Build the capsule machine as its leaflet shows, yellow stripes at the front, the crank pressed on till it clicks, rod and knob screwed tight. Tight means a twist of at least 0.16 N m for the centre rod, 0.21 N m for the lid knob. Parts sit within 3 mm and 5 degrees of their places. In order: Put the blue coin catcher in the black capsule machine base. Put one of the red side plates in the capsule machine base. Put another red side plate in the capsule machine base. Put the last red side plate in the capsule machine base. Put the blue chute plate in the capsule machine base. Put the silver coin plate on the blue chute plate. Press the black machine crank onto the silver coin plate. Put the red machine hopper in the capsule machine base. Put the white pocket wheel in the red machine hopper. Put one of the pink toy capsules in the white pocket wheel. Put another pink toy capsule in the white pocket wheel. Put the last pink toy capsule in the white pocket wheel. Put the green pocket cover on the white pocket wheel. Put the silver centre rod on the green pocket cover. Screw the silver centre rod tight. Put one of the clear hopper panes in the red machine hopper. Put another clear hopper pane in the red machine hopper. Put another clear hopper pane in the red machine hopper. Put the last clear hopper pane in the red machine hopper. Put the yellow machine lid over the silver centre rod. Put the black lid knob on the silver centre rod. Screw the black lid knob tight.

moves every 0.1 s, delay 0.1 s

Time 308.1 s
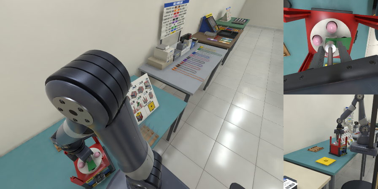C543 R429654301499600500589501455034e479527286

R500500500500445500500
R501500500501445500500
R501500500501446501500
R501500500500446500500
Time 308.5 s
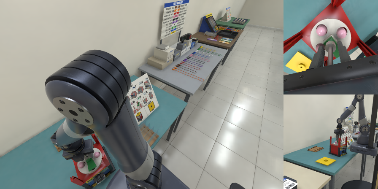C543 R429654301499600500597501526034e479527286

R500499501500445500500
R500499501500445500500
R501500500500446500500
R501500500501446500500
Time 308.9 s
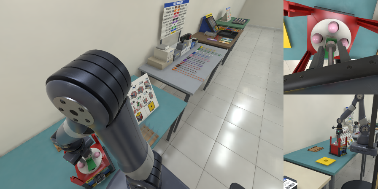C543 R429653301499600499536501593034e479527286

R501500500501445500500
R501500500500445500500
R500500501500445500500
R500499501500445500500
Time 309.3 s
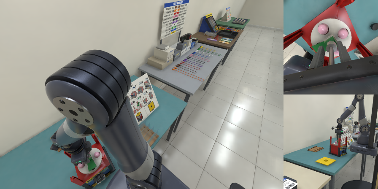C543 R429654301499600499455500590034e479527286

R501499500501444500500
R501500500501445501500
R501500500500445500500
R501500501500446500500
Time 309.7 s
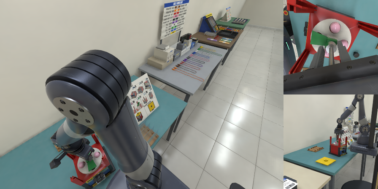C543 R429654301498600500403499525034e479527286

R500500501500446500500
R500499500500445500500
R500499500501445501500
R501500500501445501500
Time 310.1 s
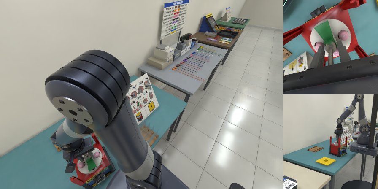C543 R429654301499600499416499446034e479527287

R501500500500457500500
R501500501500479500500
hold
R501499500
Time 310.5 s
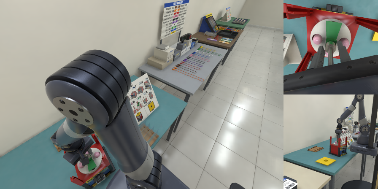C543 R429654301498600500452499412034e479527286

R500499500500501500483
hold
hold
hold
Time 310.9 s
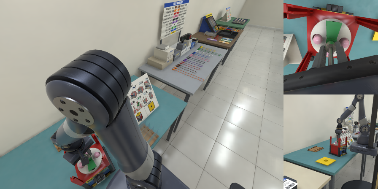C543 R429654301499600500452499413025e479527286

R501500500499512500500
R501500500499535500500
R501500500500550500490
R501500500500554500500
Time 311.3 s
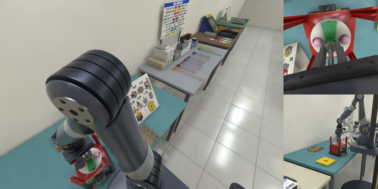C543 R429654301499600500432499427025e479527286

R501500500499555500500
R501500500499555500500
R501500500499555500500
R501500500499554500500
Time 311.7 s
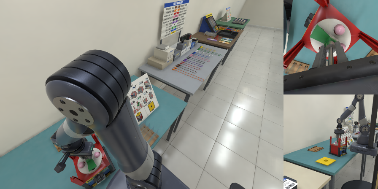C543 R429654301499600500401499512025e479527286

R501500500499555500500
R501500500499556500500
R501500500499556500500
R501500500499554500500
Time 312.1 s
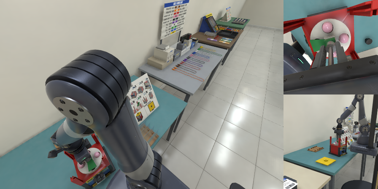C543 R429654301498600500443499582025e479527286

R501500500499554500500
R501500500499555500500
R501500499499555500500
R501500499499555500500
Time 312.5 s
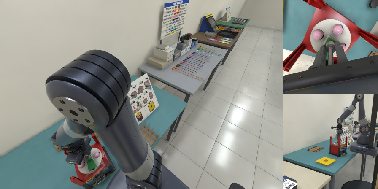C543 R429654301498600500512500599025e479527286

R501500499499555500500
R501500499498555500500
R501500499498555500500
R501500499499554500500
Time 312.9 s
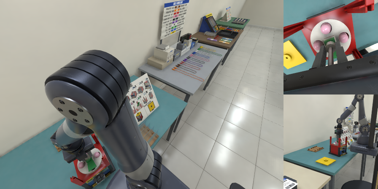C543 R429654301499600500587501549025e479527286

R501500499499555501500
R501500499499555501500
R501500499499555500500
R501500499499555500500
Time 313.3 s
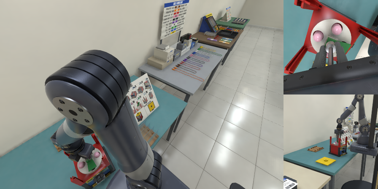C543 R429654301499600500595501468025e479527286

R501500499499554500500
R501500499499555500500
R501500499499555500500
R501500499499555500500
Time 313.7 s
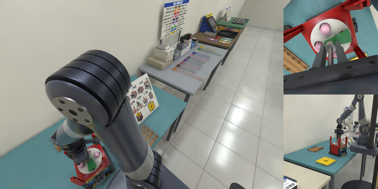C543 R429654301499600500540500408025e479527286

R501500499499543500500
R500500499499520500500
R500500499500505500500
hold
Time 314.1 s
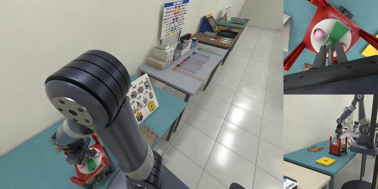C543 R429654301499600500491500400025e479527286

hold
hold
R501500500500500500500
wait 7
R501500500500500500514
R501500500500500500509
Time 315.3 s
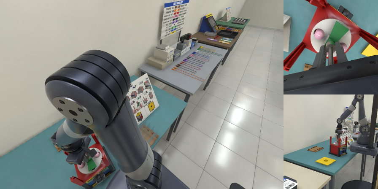C543 R429654301499600500491500400025e479527286

hold
hold
R500499501500494500500
R500499500500474500500
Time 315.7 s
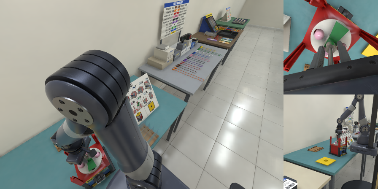C543 R429654301499600500491500400034e479527286

R500500500500455500500
R500500500500447500500
R501500500500446500500
R501500500500445500500
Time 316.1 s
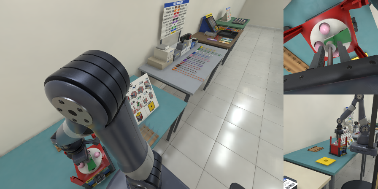C543 R429654301499600500556501417034e479527286

R501499500500445500500
R500499500500445500500
R500500501500445500500
R501500501500446500500
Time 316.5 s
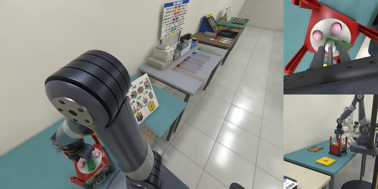C543 R429654301499600500599501486034e479527286

R501500500500445500500
R501500500500445500500
R500500500500445500500
R500499501500445500500
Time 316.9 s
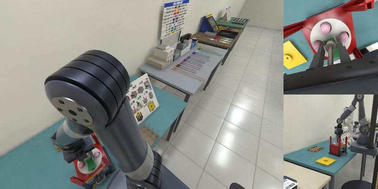C543 R429654301499600500577501564034e479527286

R501499501500445500500
R501500500500445501500
R501500500500446501500
R501500500501445500500
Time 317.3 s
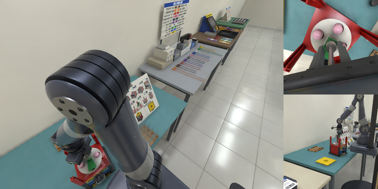C543 R429654301498600499503501600034e479527287

R501499500501445500500
R500499500501445500500
R500500501500445500500
R501500501500445500500
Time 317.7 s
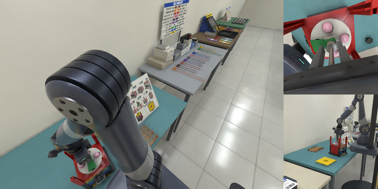C543 R429654301499600500436499577034e479527286

R501500501500445500500
R501500500501445500500
R500500500501445501500
R500499500500445501500
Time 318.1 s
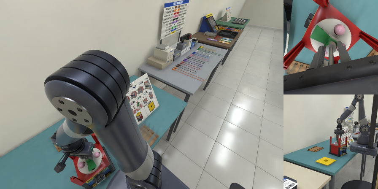C543 R429654301499600500400499492034e479527287

R501499500500446500500
R501500500500445500500
R501500500500450500500
R501500501500471500500
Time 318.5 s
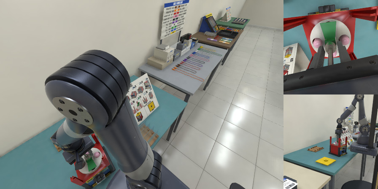C543 R429654301499600499431499428034e479527287

R500499501500491500500
hold
R501500500500500500483
R501500500
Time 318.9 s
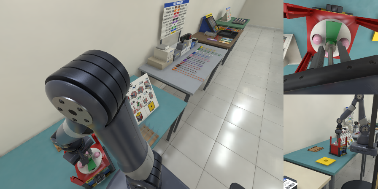C543 R429654301499600499452499412034e479527287

hold
hold
R500500500500506501500
R500500500500526501492
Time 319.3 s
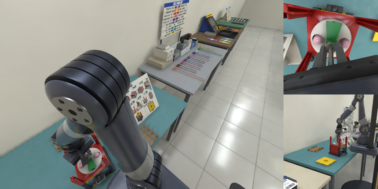C543 R429654301499600499451499413023e479527287

R500500500500545500500
R500500500500552500500
R500500500500554500500
R500500500499555500500
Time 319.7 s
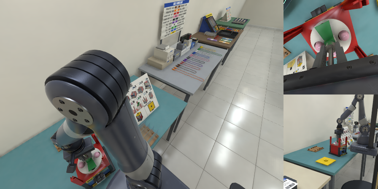C543 R429654301499600500408499462023e479527286

R501500500499556500500
R501500500499555500500
R501500500499555500500
R501500500499555500500
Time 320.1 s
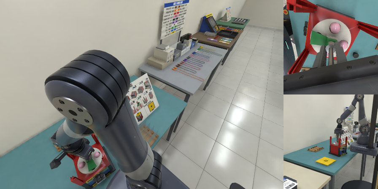C543 R429654301499600500410499543023e479527286

R501500500499555500500
R502500500499554500500
R502500500499555500500
R502500500499555500500
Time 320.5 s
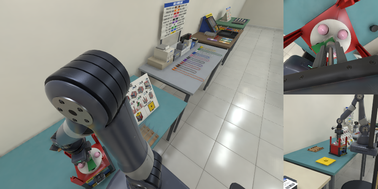C543 R429654301498600500473500596023e479527286

R502500500499554500500
R502500499499554500500
R502500499499555500500
R502500499498555500500
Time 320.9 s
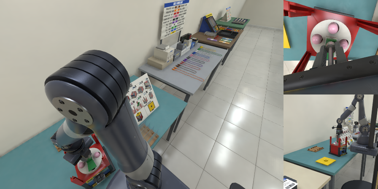C543 R429654301498600501553500585023e479527286

R502500499498555500500
R502500499499554500500
R501500499499555500500
R501500499499556500500
